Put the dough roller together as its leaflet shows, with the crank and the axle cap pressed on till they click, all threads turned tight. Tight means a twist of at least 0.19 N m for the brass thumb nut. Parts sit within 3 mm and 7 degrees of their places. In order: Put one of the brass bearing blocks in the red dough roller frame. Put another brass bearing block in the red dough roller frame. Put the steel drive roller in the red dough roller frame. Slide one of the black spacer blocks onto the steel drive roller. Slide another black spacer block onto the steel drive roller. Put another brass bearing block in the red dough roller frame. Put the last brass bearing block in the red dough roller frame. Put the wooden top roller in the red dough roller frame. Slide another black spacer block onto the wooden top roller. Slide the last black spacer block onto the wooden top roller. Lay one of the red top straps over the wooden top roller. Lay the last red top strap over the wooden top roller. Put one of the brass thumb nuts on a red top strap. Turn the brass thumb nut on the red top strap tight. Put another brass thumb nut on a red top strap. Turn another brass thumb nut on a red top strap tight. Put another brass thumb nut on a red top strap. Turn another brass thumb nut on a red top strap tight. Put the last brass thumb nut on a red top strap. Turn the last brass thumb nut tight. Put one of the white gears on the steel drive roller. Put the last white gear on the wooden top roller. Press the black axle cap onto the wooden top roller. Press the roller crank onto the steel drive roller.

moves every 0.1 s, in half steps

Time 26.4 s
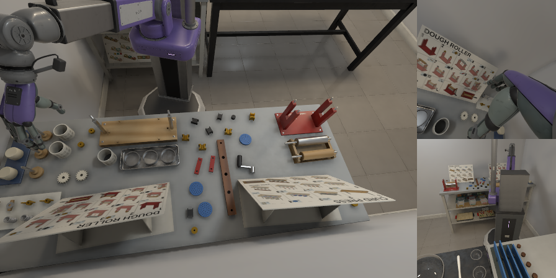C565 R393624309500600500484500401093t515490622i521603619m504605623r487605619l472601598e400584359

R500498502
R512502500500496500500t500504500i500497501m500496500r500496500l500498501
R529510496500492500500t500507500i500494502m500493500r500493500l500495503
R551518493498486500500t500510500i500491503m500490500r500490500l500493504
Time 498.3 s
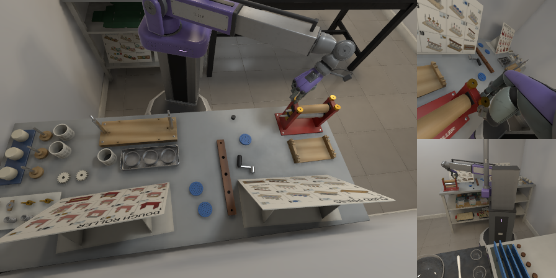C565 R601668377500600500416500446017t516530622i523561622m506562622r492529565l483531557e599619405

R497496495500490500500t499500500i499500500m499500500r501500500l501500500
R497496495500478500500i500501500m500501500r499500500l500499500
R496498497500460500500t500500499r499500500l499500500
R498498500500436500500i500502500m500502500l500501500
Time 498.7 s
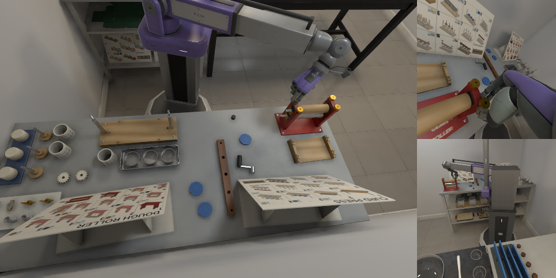C565 R601667376500600500429500429021t516526622i523562622m506563622r491528565l482530556e596618408

R498498500498412500500t500501499i500502500l501501500
R498498500498398500500t499498500i500504500m500504500l501500500
R498498502500392500500m500503500
R500498502500392498500
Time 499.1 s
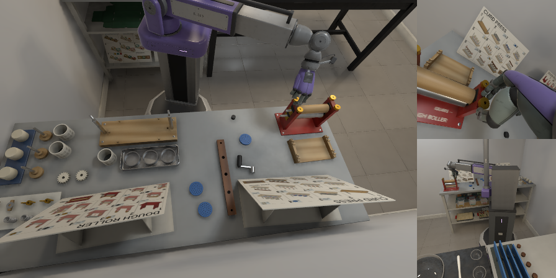C565 R602668376499600501494500400027t516524622i523566622m506567622r491528565l482531556e580619415

R500498502500392498500
R499496504498392498500
R498496502501392496500i500501500m500501500r500500503l500500505
R498496502501390496500t500501500i501502501m500502501
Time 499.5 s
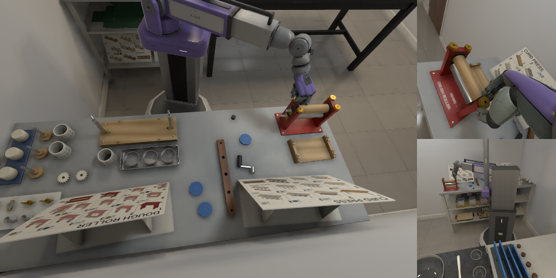C565 R602668377498600500566501425028t515524622i523567622m506568622r491528567l482530559e561619410

R498496502500392498500i501503501r500502508l500501509
R498496502500394498500r500502507l500501505
R498496502503392496500m501501500r500501505l501500506
R496498501503400496500r500501503l500500505
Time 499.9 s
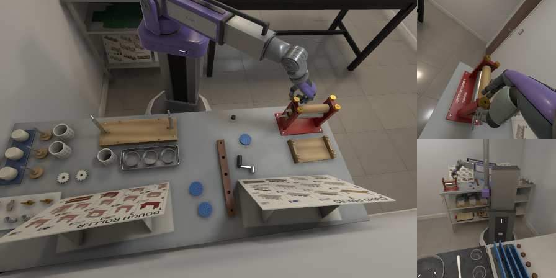C565 R602667377499600499600501491029t515525622i524569623m506569623r491530575l482531566e554619395

R496496499502420498500r500501503l500501502
R498496500502448498500r500501502l500501502
R498496502502474498500l500501502
R498498502l500501503
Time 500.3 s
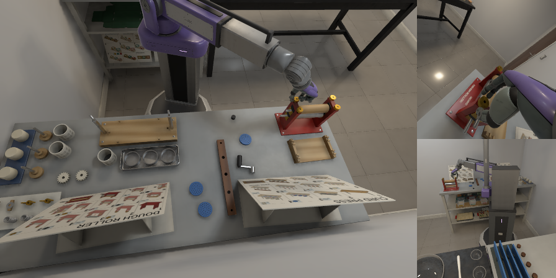C565 R602667378500600499597500523030t515525622i524569623m507570623r491531578l482532569e556619384

hold
hold
R498498502500490500500t500503500i500494499m500497500
R496498501500478500500t500505500m500495500
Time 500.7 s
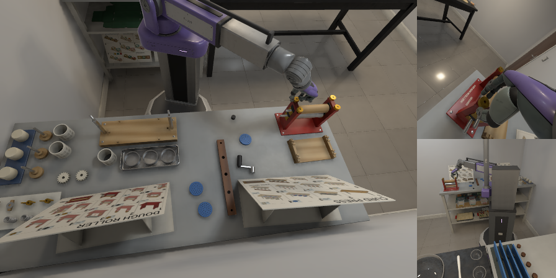C565 R602667378500600499596500528026t515526622i524566623m507568623r491532578l482532570e556619384

R496500499500472500500i500495500m500495500
R498498500500476500500t500504500m500496500
R500498500500502500500t500506498m500498499
R500498500500534500500t501518494i499493498m499493497r500499496l501499497
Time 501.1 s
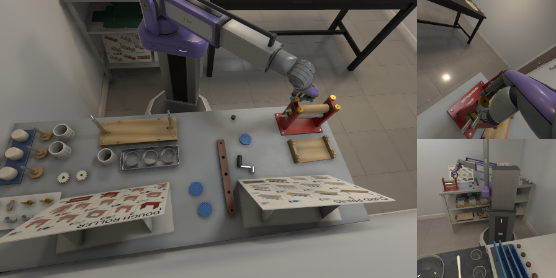C565 R601667377500600499594500533019t516529622i524563623m507564622r491531578l482532570e558619381

R498498502500568500500t502528487i498487496m499487494
R500498500500594500500t503528488r500499496l502499496
R502498500500610500500t504529487i497486496m499486495r500499496l502500496
R502498498498618500500t504529486m499486494r500499496l502500496
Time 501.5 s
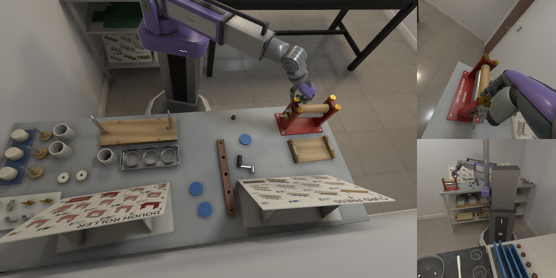C565 R601668377499600501595501467016t515531621i524561622m505562622r492530573l483531564e554619395

R502498498498624500500t504528487m500488495r500499496l501499496
R501498496496626497500t503525490i498488497m501490496r500499496l500499496
R501498496496624499500t503521492i499491498m501492497r500499496l500499496
R501498496496624499500t502517494i499494498m500495498r500499496
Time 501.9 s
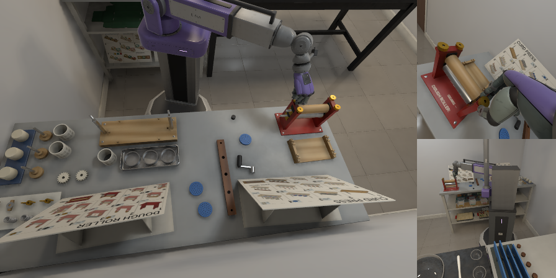C565 R601668377500600501534501406016t515530622i524561623m506562622r492529569l483530559e564619412

R499498496498624500500t502512496i499497499m500497499r500499496l501501498
R497498495498624502500t503510497i499499499m500499499r500500496
R497498494498624502500t503507498i500499500m500499500
R497496495498622502500t503512496i499497499m500497499l500500501
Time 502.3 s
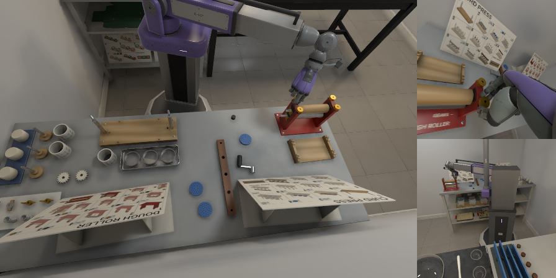C565 R601668377501600500449500414019t514529622i524562623m506563622r492529566l484531557e586619414

R497496495500602502500t504519493i499493498m500493497r500501498
R497498495500580502500t505524491i498491497m500491496
R497496495500544502500t505525490i499491497m499490496r500500498
R497496495t506527489i498490498m499490496
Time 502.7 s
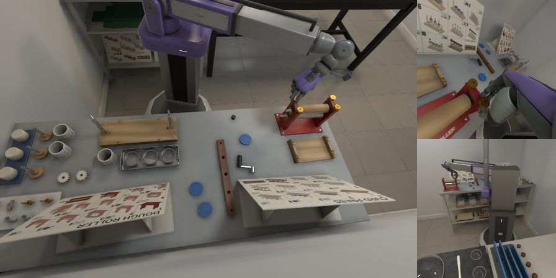C565 R601668377500600499416500445017t514530622i523561622m506562622r492529565l483531557e599619406

Rt506527488m500489495r500500498l501500500
Ri498489497
Rt506524490i499491497m500491496
R497498495500498500500t503512496i499496499m500495498r500500499
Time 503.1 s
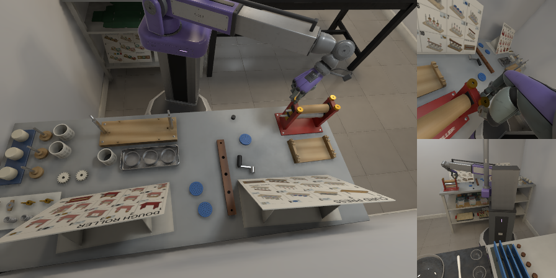C565 R601668377500600500416500446016t514530622i523560622m506562622r493529565l483531557e599619406

R497498495500492500500t499500500i499500500m499500500r500500501l500500501
R497496495500476500500i500501500m500501500
R496498497500458500500t500500499i500501500m500501500
R498498500500436500500m500501500r500500499
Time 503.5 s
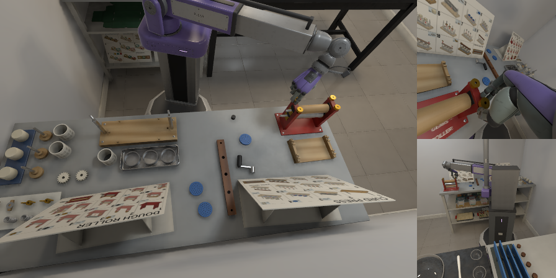C565 R601668376500600500430500429021t514526622i523562622m506563622r493529566l483531557e596618408

R498498500500414500500t500501499i500502500m500502500
R498498502500398500500t499497500i500505501m500505500r499500500
R498498502498392500500i500507500r499501506l500499504
R498498502498390498500t499499500i500505500m500503500r499501507l499501509
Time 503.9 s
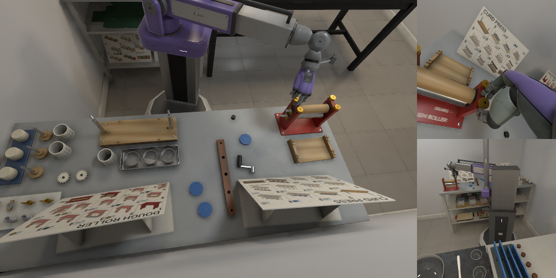C565 R601668376499600500493500400029t514524622i523568624m506568622r492529569l483530560e579619415

R500498502500390498500t500501500r500501504l500501506
R500498502500390498500t501501500m500501500r500501503l500501503
R498496502500392498500t501501500r500501503l500501502
R498496502501392496500
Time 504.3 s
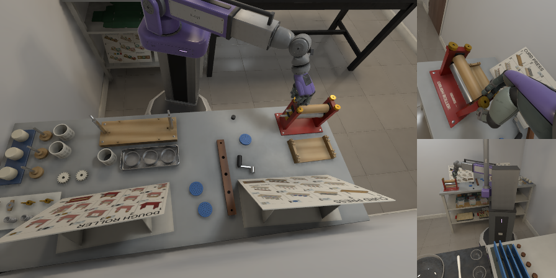C565 R602668377498600500565501424029t515525622i523569623m506569622r492531574l482531565e561619410

R498496502501392496500r499501503l500501502
R496498501500392498500r500501503l500501505
R496496501500392498500
R498496500502400498500r500500501
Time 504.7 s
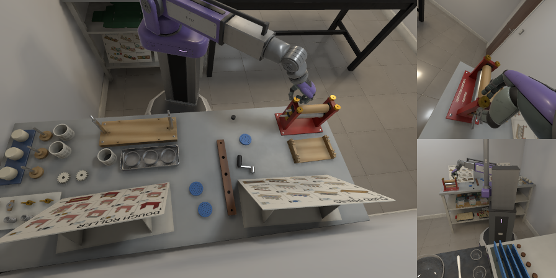C565 R601668377499600498600501491029t515525622i523569623m506569622r492532578l482532570e554619395

R498496500502420498500
R498498500502446498500l500500501
hold
R498498502502494498500
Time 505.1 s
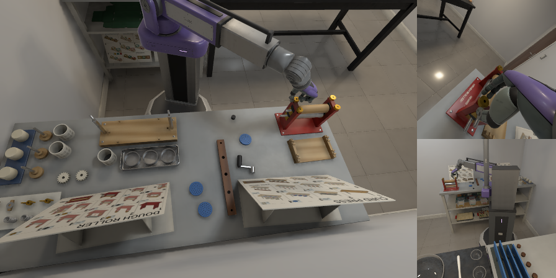C565 R602668377500600499597500522029t515525622i523569623m506569622r491532578l482532570e556619384

hold
hold
R498498500502488500500t500501500i501499500
R498498502500476500500t500505500i501496500m501497500
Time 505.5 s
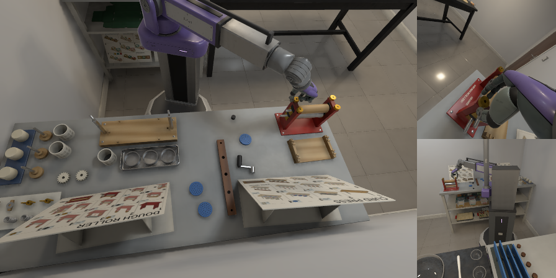C565 R601667377500600500596500528028t515526622i524568623m506569622r491532578l482532570e556619384

R498498502500472500500i500496500
R498498502500476500500t500504500i500496500m500496500
R498498500500502500500t500499500i500497500m500496501
R500498500500534500500t500501500i499500500m500501501
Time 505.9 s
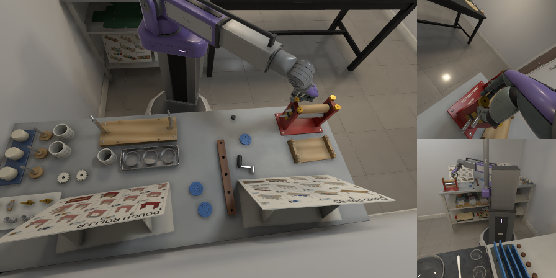C565 R601668377500600499593500537022t515528622i524564623m506565623r491532578l482532570e557619381

R500498500500568500500t501511497i499496499m500498499r500499498l501500499
R500498500500594500500t502523491i498490497m499492495r500499496l501499497
R500498500500610500500t504532485i498485495m499486493l501499496
R500498500498620500500i498485495r500499496l502499496
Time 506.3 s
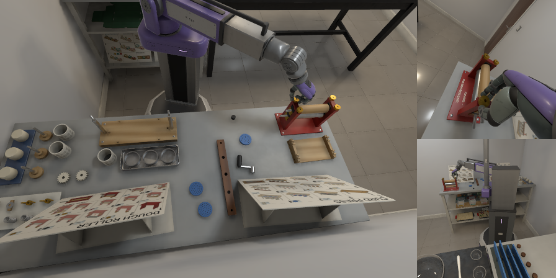C565 R601668377499600501594502467017t514531621i523562622m506563621r491531575l482531566e554619395

R500496498496624499500i498485495r500499496l502500496
R500496498496624497500t506530486r500499496l501500496
R501496496496622497500r500499496l501499496
R501496494496626499500t507528488i497486496m500489496r500499496l500499496
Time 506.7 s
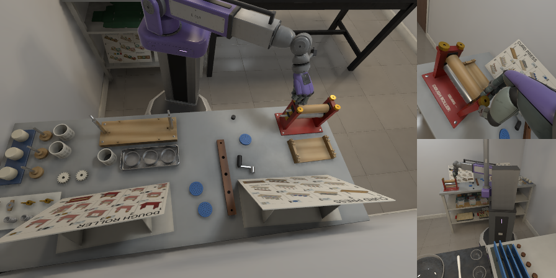C565 R601668377500600501535501406016t513531621i524561622m506563621r492529571l484530561e563619412

R499496494498626502500t507525489i498488496m500490496r500499496
R499496494498626502500t507524490i498490497m500492497r500499496l500500498
R497496494498626502500t506520492i498492498m499494498r500500496l501501498
R497496494498622502500t506518493i498494498m499495498r500500496
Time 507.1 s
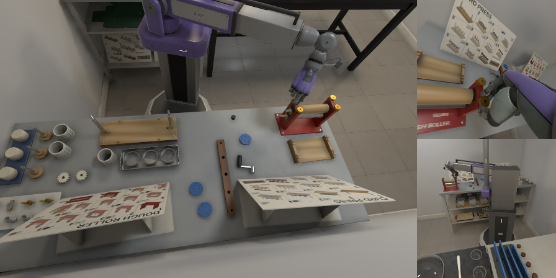C565 R601668377501600500449501414017t513530621i523561622m506563622r492529567l484531557e586619414

R497496494498602502500t506517494m500496498l500501499
R495496495500578502500t505516495i499494499m500496499r500500497
R495496495500544502500t506520493i499492498m500494498
Rt507529488i499487496m500490496
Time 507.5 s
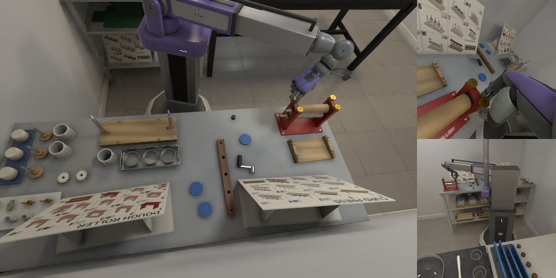C565 R601668377500600499416500446017t513530622i523561622m506562622r492529564l483531556e599619406

R497496495500504502500t507528488i499488496
Rt507528488i498488497m500490496
Rt507527489
R497496494500496500500t503514495i499494498m500495498r500500499
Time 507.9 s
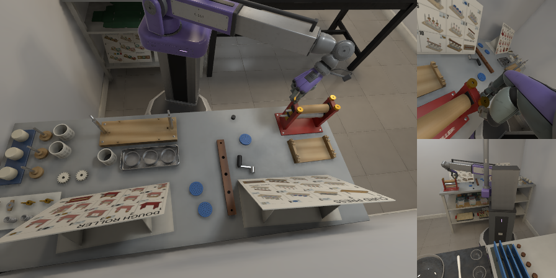C565 R601668377500600499416499446017t514530622i523560622m506562622r492529564l483531556e599619406

R497496494500490500500t500501500i501500500m500501500r500500501
R497496494500478500500t501500500i501501500r499500500
R499496496500460500500t501500500m500501500r500500499
R498498498500436500500t501501499i500502500m500501500r500500499
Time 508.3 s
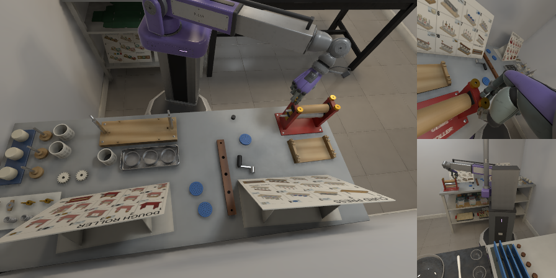C565 R601668376500600500425500433021t513526622i524561622m506563622r492529565l483531556e596619408

R498498500500412500500i500502500m500502500
R498498502500396500500t500499499i500504500m500503500
R498498502500392498500i500503500
R498498502500390498500
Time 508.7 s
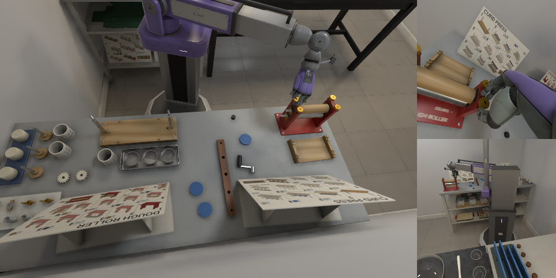C565 R601668376499600501493501400026t514525621i524565622m506566622r492529565l483531556e579619415

R500498502498392498500
R500496502498390498500
R498496502500390498500i500501500m500501500r500500503l500499504
R496496501500392498500t501501500i500503500m500502500r500501506l500500504
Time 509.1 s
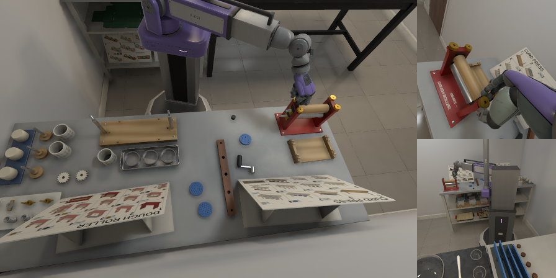C565 R602668377498600500565501424027t514525621i524566622m506567622r492529567l483531558e561619410

R496496501500392498500m500502501l500500506
R496496501501392496500t501501501i499503501m500502501l500500506
R498496502503392496500r499502507l499501509
R498496500502402498500
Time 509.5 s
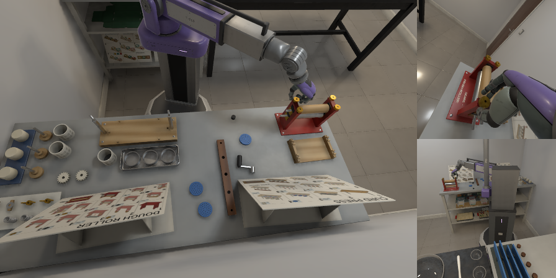C565 R602668378499600499600501491029t515526622i524569623m506569623r492530575l482531567e554619395

R498496500502420498500r500501503l500502505
R496498499502446498500r500500502
R496498499502474498500r500500501
Rl500500501
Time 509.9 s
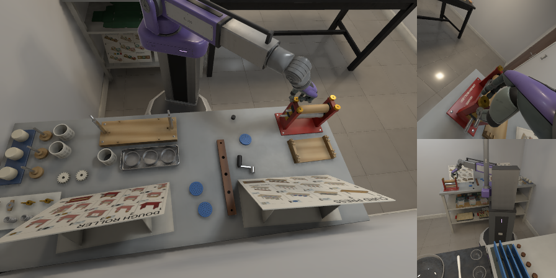C565 R601668377500600499597500523029t515526622i523569623m506569623r491531578l482533570e556619384

Rl500500501
hold
Rt500503500i500495500m500498500
R500498502500490500500t500506500i500493500m500495500
R500498502500478500500
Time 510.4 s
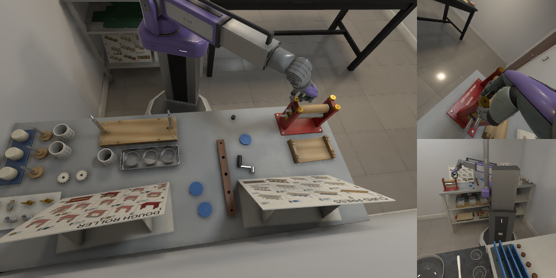C565 R601668378500600500597500525023t515528622i523565623m506567623r491531578l482532570e556619383

R498498502500472500500t500502500m501500500
R498498502500476500500t501510497i500495499m500498499r500500498l501500499
R498498500500502500500t502519493i499491498m500493497r500499496l501499496
R500498500500534500500t502523490i498489497m499490496l502499496
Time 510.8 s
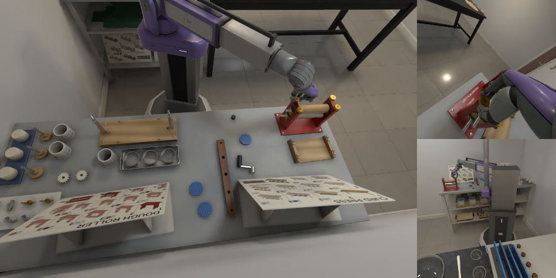C565 R601668377500600500594500533017t516531622i524562623m506564622r492531576l482532568e558619381

R500498500500568500500t502522491r500499496l502499496
R502498498498592500500t502522491i498488497m500491497r500499496l501499496
R502498498498610500500t502524490i498487496m500491496r500499496l501499496
R502498498498620498500r500499496l501499496
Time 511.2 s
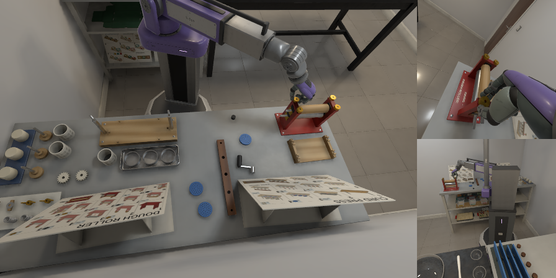C565 R601668377499600501595501467016t515530622i524560622m506563622r492529572l484530562e554619395

R501498496498624498500t501521492i498490497m500493497r500499496l501500496
R501498496496626499500t502520493i498491498m500494498r500499496
R499498494496622499500r500499496
R499498494496624499500t502519493i498492498m500495498r500500496l500500498
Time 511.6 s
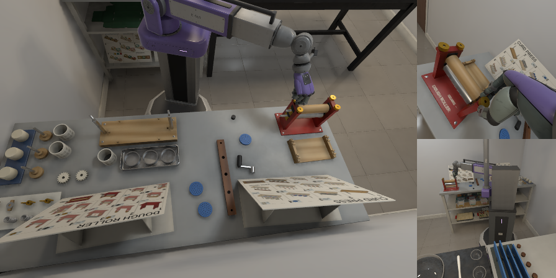C565 R602668377500600501545501411017t515530622i524560622m506563622r492528568l484530559e564619412

R497498494498626502500t501515495i499494499m500496499r500500496
R497498494498626502500t501512496i499496499m500499500l500501499
R495498495498624502500t501510497i499498499m500499500r500500497
R495498495498620502500t502509498i499499500m500501500r500501498l500500501
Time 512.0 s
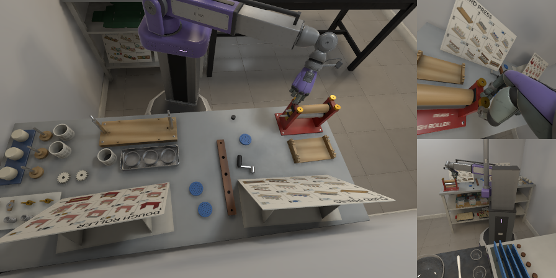C565 R601668377501600500449501414018t514529622i523560622m506563622r492528565l483531556e586619414

R495498495500602502500l500500503
R494496497500578502500t503511497i500497500m500499500
R494496497500544502500t503514496i500496499m500496499l501500501
R494498497500518502500t503515495
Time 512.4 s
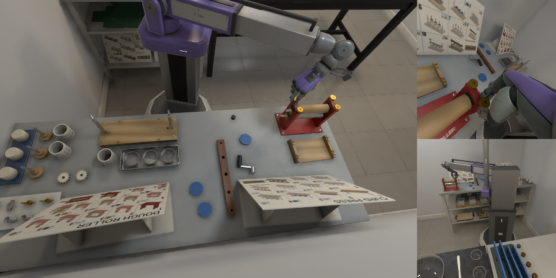C565 R601668376501600499416500446018t514529622i524560622m506564622r492529565l483531557e599618406

Rt503513496l501500500
Rt504515495r499500498
Rt504520494i499494499m500494498
R496498497500496500500t502510497i499497499m500497499r500500499
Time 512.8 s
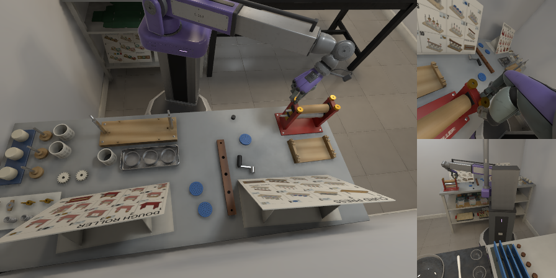C565 R601668377500600499416500446017t515529622i524560622m507563622r492529565l483531557e599619405

R496498497500490500500t499500500i500501500m500501500r501500500
R496498499500476500500t499499500
R496498499500460500500i500501500m500501500
R498498500500436500500t500500499i500502500m500502500r499500500
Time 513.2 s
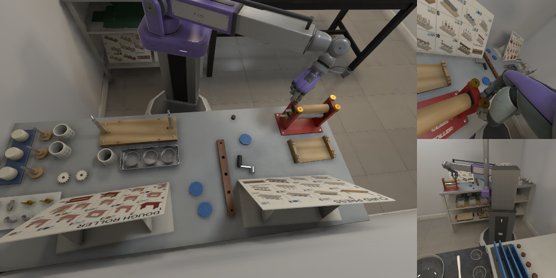C565 R601668376500600500429500429021t514526623i524561623m506564622r493529565l483531557e596619408

R498498500500412500500t500499500m500502500
R498498502500398500500t499497499i500504500m500504500
R498498502498392500500t499497500
R500498502498390500500
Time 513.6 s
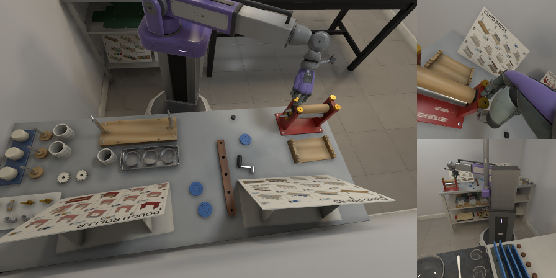C565 R601668376499600500494500400028t514523622i524565623m506568622r492529565l483531557e579619415

R500498502500392498500t500501500i500503500r500500504l499501504
R500498502500392498500i500504500m500501500r500499506l499500505
R498496502500392498500t501502499r499502509l500501509
R497496504500390498500t501501500r499502508l500501507
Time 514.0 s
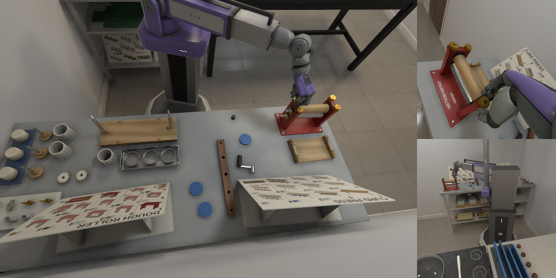C565 R602668377498600500566501425029t515525622i524568623m506569622r492530574l482531565e561619410

R496496501501392496500t501501500i500501500l500501506
R496496501501392496500l500500504
R498496500503394496500r500501501l500500503
R498496502502402498500
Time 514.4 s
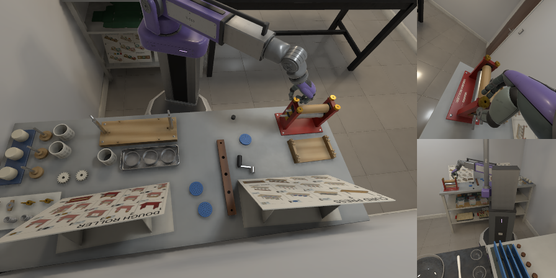C565 R602668377499600499600501490029t515525622i524569623m506569622r491531578l482532569e554619395

R498496500502420498500
R498498502502446498500
R498498502502474498500
hold
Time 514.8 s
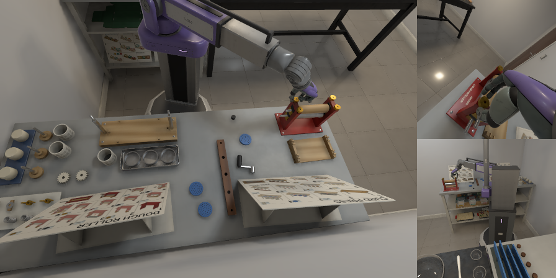C565 R602668378500600499597500523029t515525622i524569623m506569622r491532578l482532570e556619385

hold
R498498500
R498498500500498500500t500502500i500501500m500499500
R498498500500488500500t500505500i500498500m500496500
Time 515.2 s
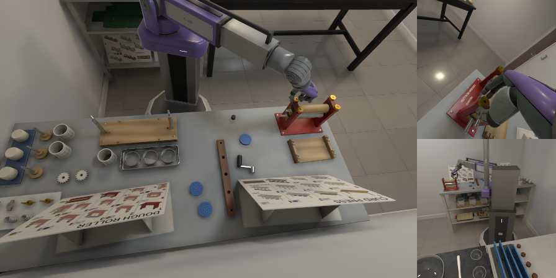C565 R601668378500600499597500524028t515526622i524569623m506569622r491532578l482532570e556619384

R498498500500478500500t500505500
R496498499500472500500t499500500m500496501
R498498500500476500500t500499499i500498500m500496500
R498498500500502500500i500498500m500497500
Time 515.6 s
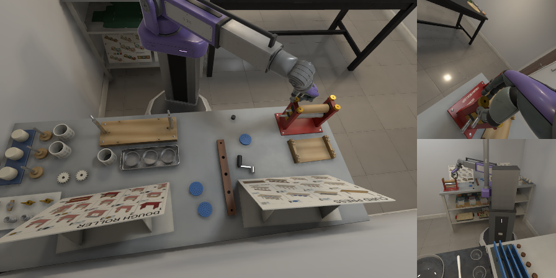C565 R601668377500600499592500539023t515527622i524566623m506564623r491532578l482532570e558619380

R498498500500534500500i500498501
R498498502500568500500i500498500
R500498500500592500500t500501500i499500500
R498498500498610500500t501513497i499495499m499493498r500499498l500500499
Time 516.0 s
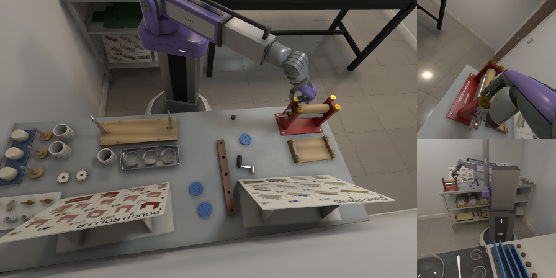C565 R602668377499600500599501488022t515527621i523565623m506563623r491532578l482532570e554619390

R498498500498620500500t502524491i499490497m499487494r500499496l501500497
R500496500498622498500t504530487i498485495m499484492l502499496
R500496500496624497500r500499496l502499496
R500496500496624499500t505529487i498485495m499485493r500499496l501499496
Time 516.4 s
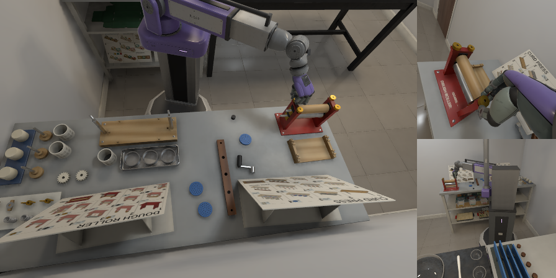C565 R601668377500600501563501422016t514531621i523563622m506560622r492530575l483531565e559619409

R500496498496624499500r500499496l501499496
R501496496496624501500t506528487i498486496m500486494r500499496l501500496
R499496496498626502500t506527488i498487496m501488495r500499496l501500497
R499496496498626502500t506524490i498489497m501490496r500499496l500500497
